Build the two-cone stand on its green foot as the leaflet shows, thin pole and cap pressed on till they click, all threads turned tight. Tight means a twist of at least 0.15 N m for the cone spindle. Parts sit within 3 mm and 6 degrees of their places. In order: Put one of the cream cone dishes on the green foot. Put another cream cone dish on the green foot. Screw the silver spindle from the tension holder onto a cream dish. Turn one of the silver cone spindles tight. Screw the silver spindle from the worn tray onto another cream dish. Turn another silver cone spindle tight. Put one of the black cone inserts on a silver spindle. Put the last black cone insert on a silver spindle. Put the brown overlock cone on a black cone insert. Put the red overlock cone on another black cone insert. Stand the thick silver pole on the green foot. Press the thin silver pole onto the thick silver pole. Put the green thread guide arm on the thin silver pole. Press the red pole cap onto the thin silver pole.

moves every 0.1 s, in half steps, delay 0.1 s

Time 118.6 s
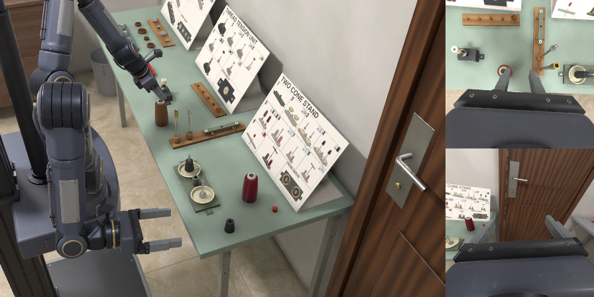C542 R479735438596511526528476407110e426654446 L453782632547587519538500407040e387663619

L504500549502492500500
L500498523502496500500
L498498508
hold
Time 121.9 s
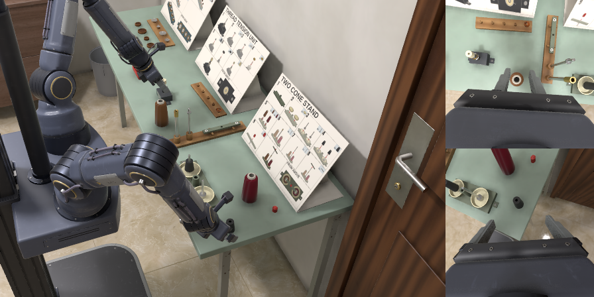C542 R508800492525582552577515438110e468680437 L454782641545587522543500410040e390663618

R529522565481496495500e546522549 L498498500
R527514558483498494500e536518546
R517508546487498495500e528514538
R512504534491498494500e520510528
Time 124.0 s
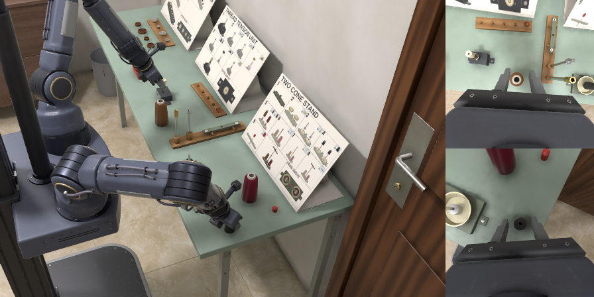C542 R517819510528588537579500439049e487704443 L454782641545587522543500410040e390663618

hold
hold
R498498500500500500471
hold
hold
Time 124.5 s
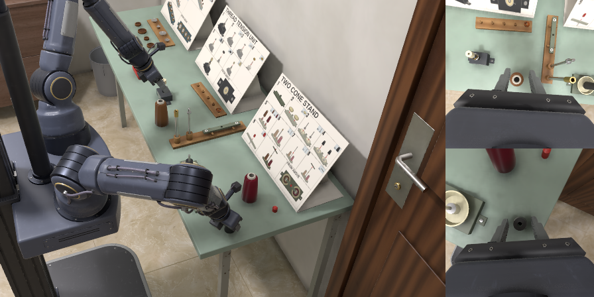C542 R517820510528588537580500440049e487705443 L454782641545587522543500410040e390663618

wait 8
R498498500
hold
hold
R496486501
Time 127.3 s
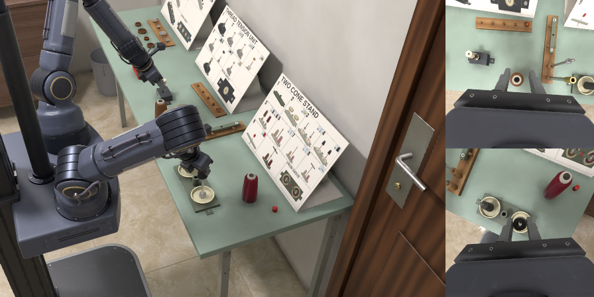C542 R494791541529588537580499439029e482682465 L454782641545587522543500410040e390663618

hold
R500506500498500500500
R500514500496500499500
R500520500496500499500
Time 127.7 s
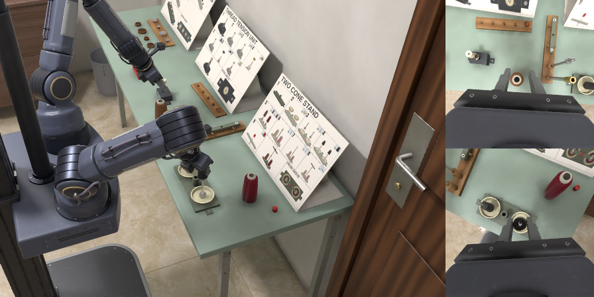C542 R494791541529588537580500439029e483683465 L454782641545587522543500410040e390663618

R500520498496500499500
R499522498
R499524498
R499532498
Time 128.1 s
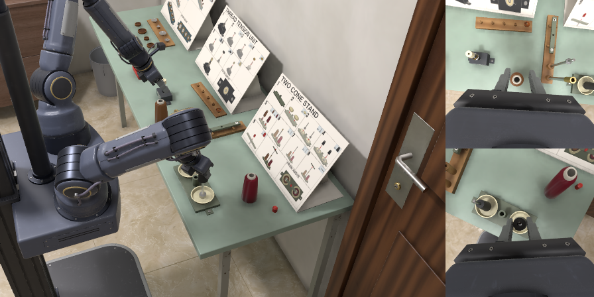C542 R494796541529589535580498440029e485687467 L454782641545587522543500410040e390663618

R499542498
R498548500
R499550498
R499544498
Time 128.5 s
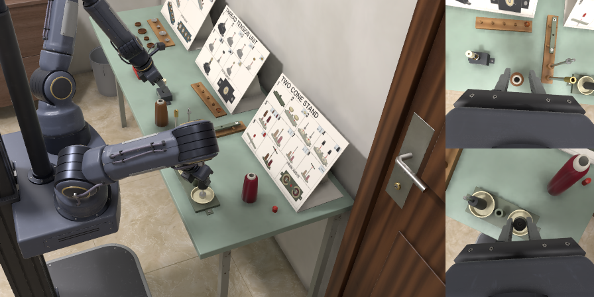C542 R494805541529589535580498439029e491696468 L454782641545587522543500410040e390663618

R499538498
R499524498
R499510498
R498504500
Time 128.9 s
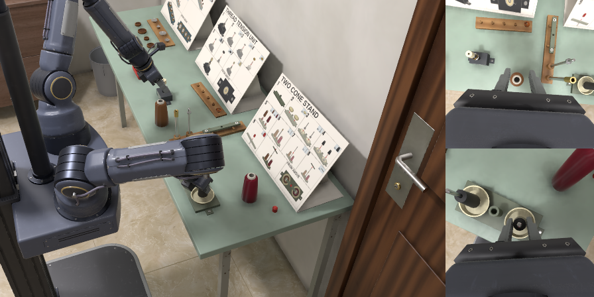C542 R494813541529589535580498439029e494705468 L454782641545587522543500410040e390663618

hold
hold
R499502498500500500511
hold
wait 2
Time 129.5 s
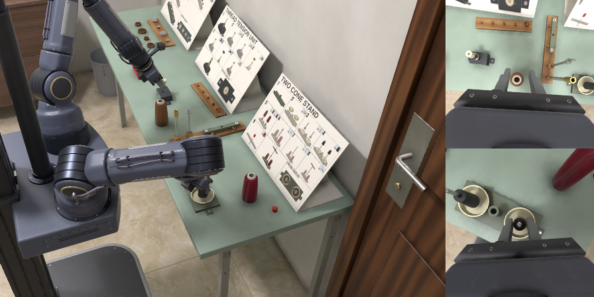C542 R494813541529589535580498439029e494706468 L454782641545587522543500410040e390663618

hold
hold
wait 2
R498486500 L494516500499504504534
R500470500 L490534500497506505500
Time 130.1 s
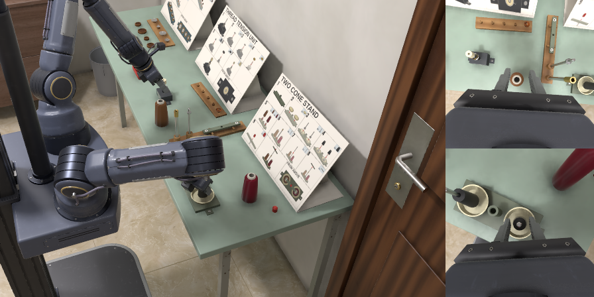C542 R494813541529589535580498439040e495706468 L454782641545587522543500410040e390663618

R502446500 L490540500497506503500
R505428497500502500500 L492534500500504502500
R519418490502506500500 L496520499
R539422485504508501500e452422480 L499506498
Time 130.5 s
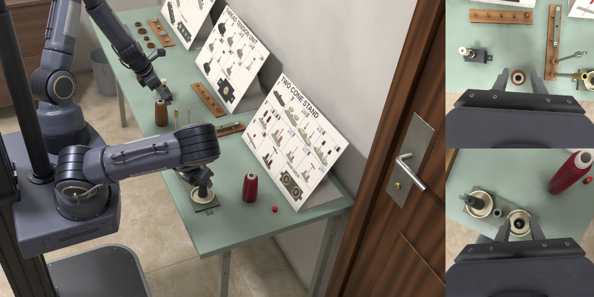C542 R495803541530589535579497439040e490694468 L453790641543588518539500408054e391669625

R564432477504512499500e455436474
R582444469505516497500e461452476
R587456466504514499500e470470478
R584464468504512499500
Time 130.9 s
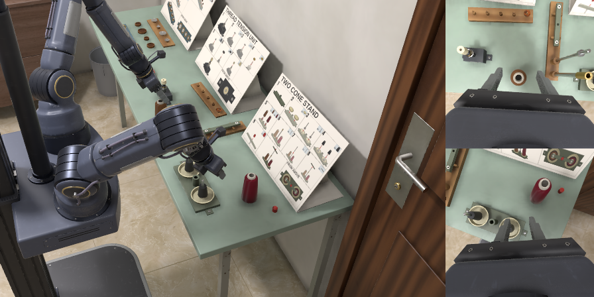C542 R507788536533588535573499432040e480680463 L453791641543588518539500408074e391670626

R565476473502510499500
R539486483500506498500 L498498500
R518492492500504498500
R505496497
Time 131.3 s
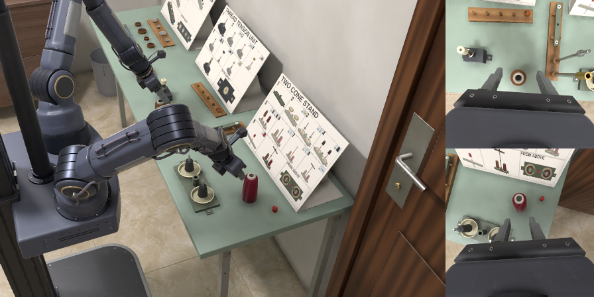C542 R521783531536587534568500427040e477678459 L453791641543588518539500408074e391670626

R498498500500500500500
R498498500
hold
hold
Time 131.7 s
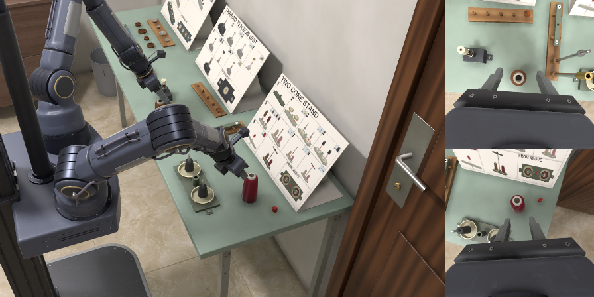C542 R522782531536587534568500427040e477678459 L453791641543588518539500408074e391670626

L498506500
L496514499
L496526499
L497536497
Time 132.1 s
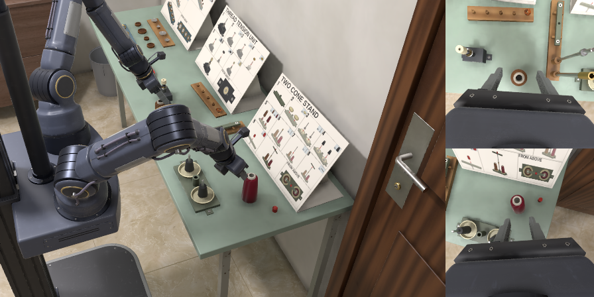C542 R522783531536587534568500427040e477678459 L452793641543588518539500408074e390671628

L496544499
L496548499
L497546497
L499540498500500500493
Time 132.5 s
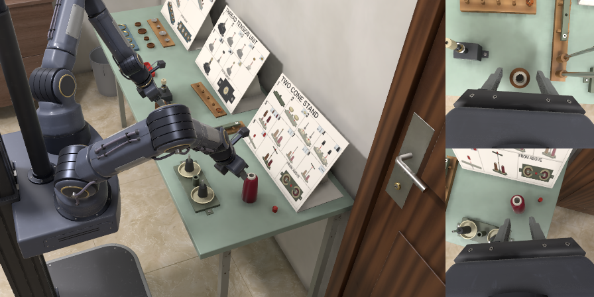C542 R522783531536587534568500427040e477678459 L452803641543588518539500408074e389681637

L498526500
L498514500
L499504498
hold
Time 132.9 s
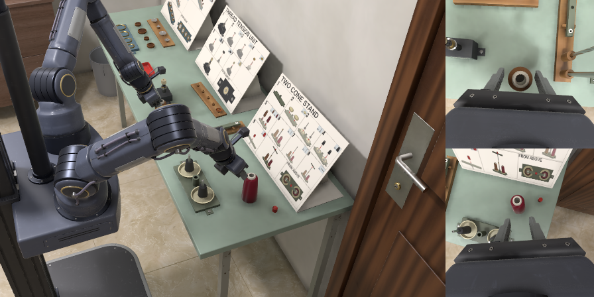C542 R522782531536587534568500427040e477678459 L452808641543588518539500408067e389688642

hold
L499498498500500500470
hold
hold
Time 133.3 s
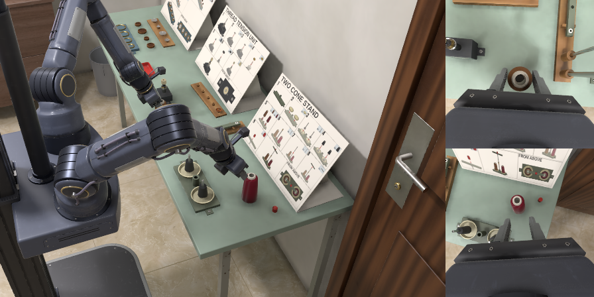C542 R522783531536587534568500427040e477678459 L452808641543588518539500408047e389688642

hold
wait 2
L499486498
L498472491500502500500
L497452479500504500500
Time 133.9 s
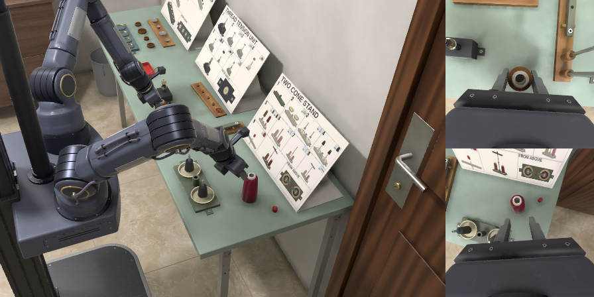C542 R522783531536587534568500427040e477678459 L452807641543588518539500408047e389687641

L497434462500504500500
L496426443500506500500
L495428429500508500500
L493430420500508500500
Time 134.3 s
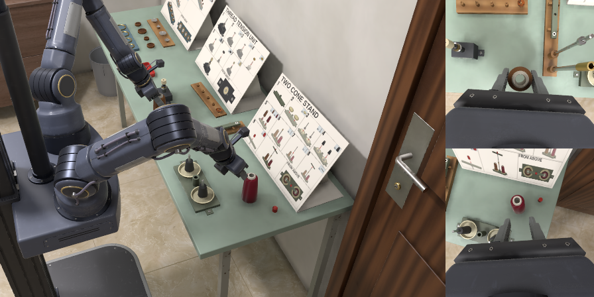C542 R522783531536587534568500427040e477678459 L451795633544588517536500407047e388674631

L494436418500508500500
L499440413500508500500
L505446413498508500500
L516450413498508500500
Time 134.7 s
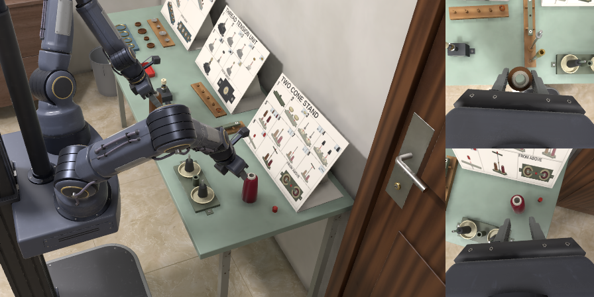C542 R522783530536587534568500427040e477678459 L450781616545588515530500405047e386661616

L524454411500508500500
L538464413500508500500
L552474416500508500500
L565484421500508500500
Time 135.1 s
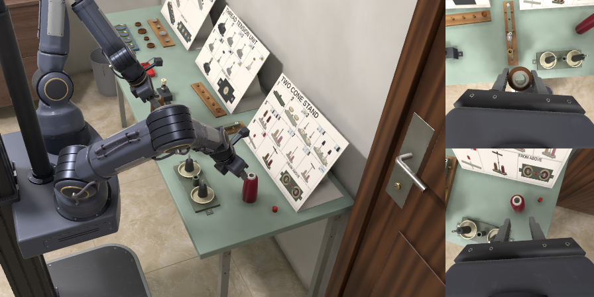C542 R522782530536587534568500427040e477678459 L456771597545588512525500403047e386656607

L569492429498508500500
L575500432499508498500
L574510436500508498500
L563524446500508498500
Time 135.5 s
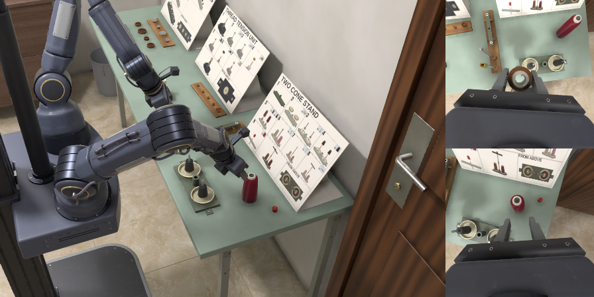C542 R522783530536587534568500427040e477678459 L471769581546588509519500402047e401659605

L550534459
L531534475498504500500
L514526487
L503514497500502498500
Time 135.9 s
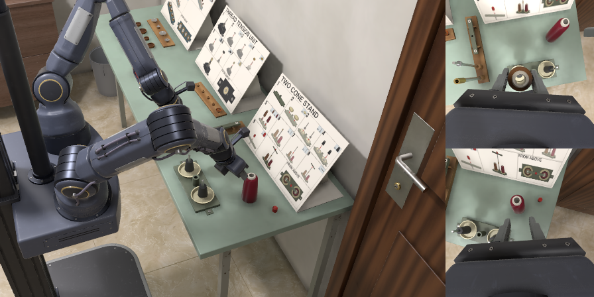C542 R522783530536587534568500427040e477678459 L482776571546588507515500401047e417665602

hold
hold
hold
hold
hold
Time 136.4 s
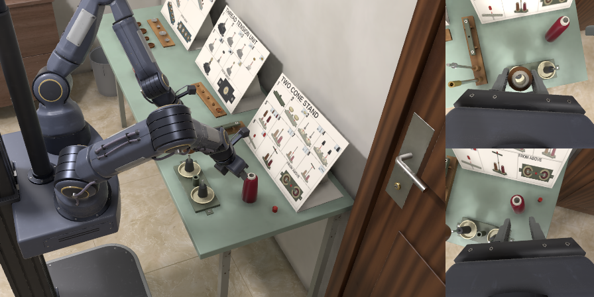C542 R522783530536587534568500427040e477678459 L483778571547588507514500401047e419666602

hold
L498496501
hold
L498498501
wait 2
L498506500
L499514498
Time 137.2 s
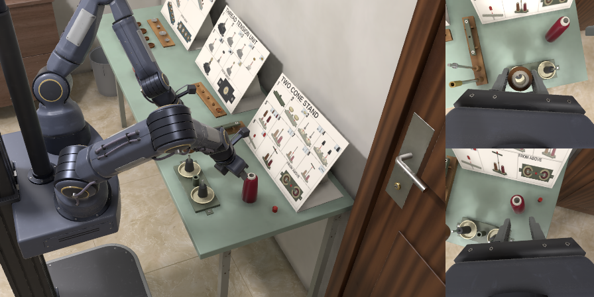C542 R522783530536587534568500427040e477678459 L483778571547588507514500401047e419666602

L499520498500500502500
L498522500
L498522500
L498520500
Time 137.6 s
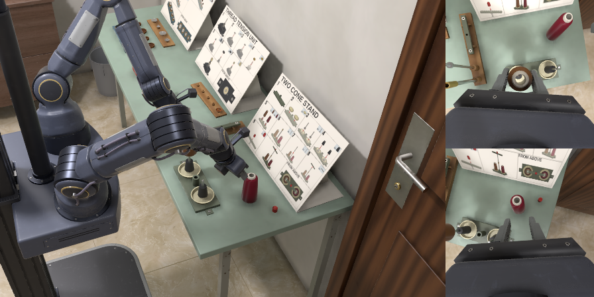C542 R522783530536587534568500427040e477678459 L483782571546589506514500401047e422669602

L498526500
L498534501
L496542501
L496546499
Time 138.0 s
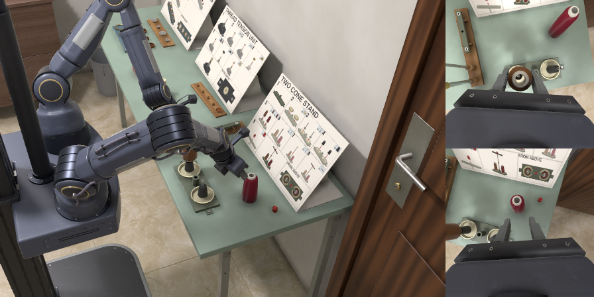C542 R522783530536587534568500427040e477678459 L483788571546589506514500401047e427673603

L498548500
L498548500
L498542500
L498532500
